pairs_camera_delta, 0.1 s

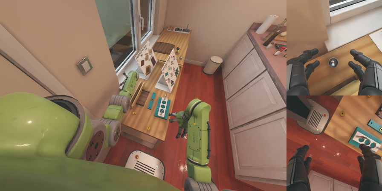R 215 193 630, -10 53 84, -18 -84 51, 126, tips 18 -74 147, 18 74 147, -18 74 147, -18 -74 147. L -175 -119 988, -38 13 91, 74 -54 39, 82, tips 18 49 147, 18 -49 146, -18 -49 146, -18 48 146. Base. Camera 1615, 0 -59 -81

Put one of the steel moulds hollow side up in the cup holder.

R: position x=+0 y=+0 z=+0 rotation rx=+0.1 ry=+0.0 rz=+0.0 | L: position x=+0 y=+2 z=+3 grip=-8 thumb thumb_x=+0 thumb_y=-5 thumb_z=+0 index index_x=+0 index_y=+6 index_z=+0 middle middle_x=+0 middle_y=+6 middle_z=+0 ring ring_x=+0 ring_y=-6 ring_z=+0 | base forward=+0 left=+0 turn_left=+0.0
